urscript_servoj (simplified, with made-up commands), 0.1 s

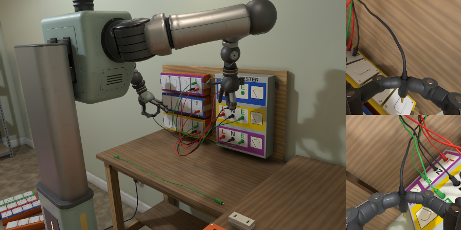R joints 101 48 -106 106 -72 2 100, 545 -227 297, 12 10 -99, 65 74 15, 5, tips 0 -13 129, 23 86 141, 0 10 131, -23 86 141. L joints 90 58 -118 97 -41 7 67, 555 277 175, 18 -36 -91, -44 80 -40, 5, tips 0 13 129, 23 -86 141, 0 -10 131, -23 -86 140. Torso joints 892. Base. Camera -456 -908 626, 67 69 -28, 70 -71 -6
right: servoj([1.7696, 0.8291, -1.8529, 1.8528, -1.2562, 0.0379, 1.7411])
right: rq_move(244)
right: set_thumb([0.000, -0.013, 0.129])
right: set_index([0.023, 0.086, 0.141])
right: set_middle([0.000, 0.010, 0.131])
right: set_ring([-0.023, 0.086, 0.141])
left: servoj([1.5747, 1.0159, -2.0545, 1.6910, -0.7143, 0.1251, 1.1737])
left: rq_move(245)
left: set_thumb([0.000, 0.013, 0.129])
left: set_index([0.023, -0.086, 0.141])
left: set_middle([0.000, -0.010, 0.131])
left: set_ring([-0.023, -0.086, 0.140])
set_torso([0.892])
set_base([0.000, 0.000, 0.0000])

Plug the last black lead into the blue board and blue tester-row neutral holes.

right: servoj([1.7984, 0.7958, -1.8583, 1.8079, -1.2464, 0.0942, 1.5790])
right: rq_move(255)
right: set_thumb([0.000, 0.002, 0.119])
right: set_index([0.023, 0.085, 0.141])
right: set_middle([0.000, -0.016, 0.110])
left: servoj([1.5802, 0.9689, -2.0524, 1.6529, -0.7033, 0.1728, 1.0975])
left: rq_move(255)
left: set_thumb([0.000, -0.003, 0.118])
left: set_index([0.023, -0.085, 0.141])
left: set_middle([0.000, 0.016, 0.110])
left: set_ring([-0.023, -0.085, 0.141])
set_torso([0.893])
set_base([0.000, 0.000, 0.0001])
